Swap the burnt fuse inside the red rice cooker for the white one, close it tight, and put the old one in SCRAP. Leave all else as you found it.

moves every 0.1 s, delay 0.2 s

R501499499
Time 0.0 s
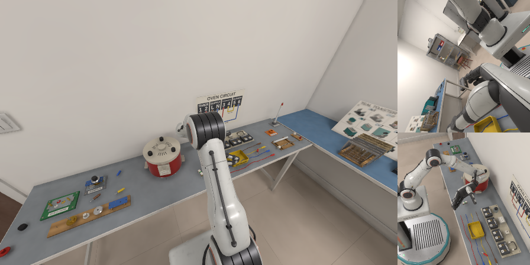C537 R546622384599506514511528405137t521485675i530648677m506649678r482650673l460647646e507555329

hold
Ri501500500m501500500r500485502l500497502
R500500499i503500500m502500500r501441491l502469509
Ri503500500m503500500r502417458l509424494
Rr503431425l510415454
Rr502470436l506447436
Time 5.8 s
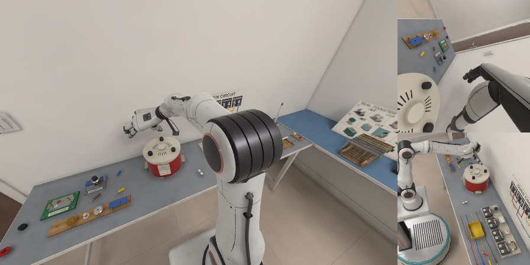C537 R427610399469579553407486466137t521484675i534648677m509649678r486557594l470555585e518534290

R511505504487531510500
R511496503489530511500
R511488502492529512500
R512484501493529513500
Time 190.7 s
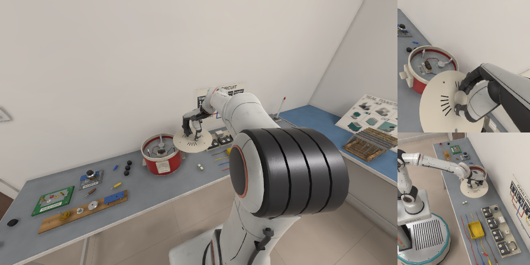C537 R494615399499600500434499575040t521533677i534593678m509594678r486560579l469559572e526531277

R551515504500511498500
R550516504500511498500
R550516505500511499500
R551517505500511499500
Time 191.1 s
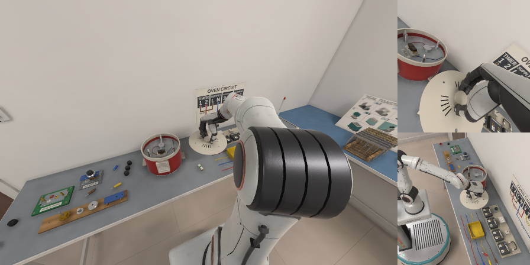C537 R517622401499600500447499585040t521533677i534593678m509594678r486560579l469559572e527531277

R550518505500510498500
R548519504500510498500
R548520504500509499500
R546522504500508499500
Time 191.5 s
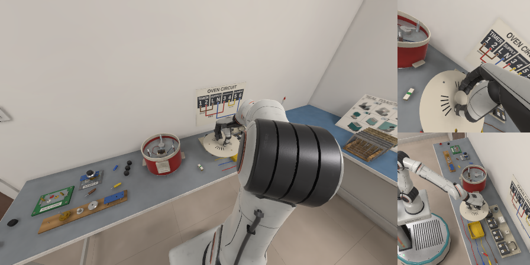C537 R539629403499600500461500592040t521533677i534593678m509594678r486560579l469559572e529532282

R542522504500507499500
R534521503500506499500
R529520503501505499500
R521520502501504498500
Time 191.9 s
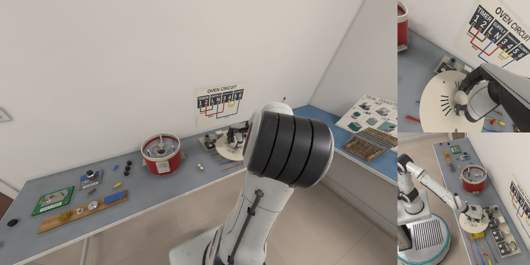C537 R558639405499600500472500596040t521533677i534593678m509594678r486560579l469559572e534533289

R514519500
R507517500500501499500
R502513500
R500508499
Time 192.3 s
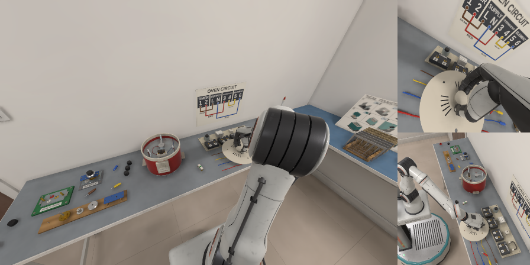C537 R569649406500600500478500598040t521533677i534593678m509594678r486560579l469559572e539536296

R499503499
R499501499
Rt501520496i499490498r499501500
hold
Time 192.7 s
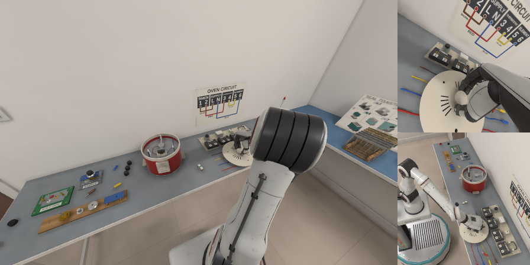C537 R569652407500600500478500598040t521533677i534593678m509594678r486560579l469559572e539536297

hold
R499500499t500510498i499495499m500495498
R499499499t501500500i500501500m500499500r501500500
Rt500499500m500501500
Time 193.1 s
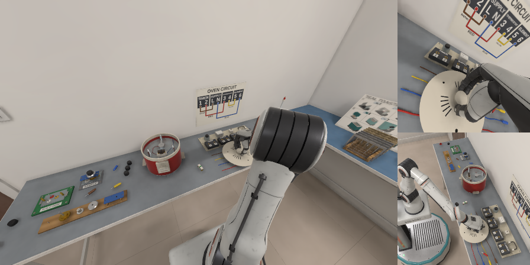C537 R569652407500600500478500598040t521532677i534593678m509594678r485561580l469559572e539536296

R500498500t500499500i500502500m500502500
Rt500499500i500502500m500502500
Rt500498500i500503500m500503500r499500500
Rt500493500i500510500m500510500r499499502l501498503
R499499499t500494500i500510500m500510500r500497509l501496505
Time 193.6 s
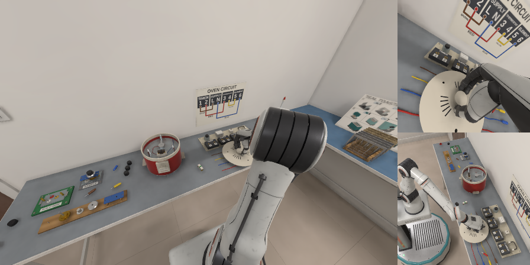C537 R569651407500600500478500598045t521530677i534596678m509596678r486561580l469559572e539536296

Rt501498500r500499507l501497507
Rr500499504l500499504
Rt500502500r500500503l500500502
Rt500501500l501500502
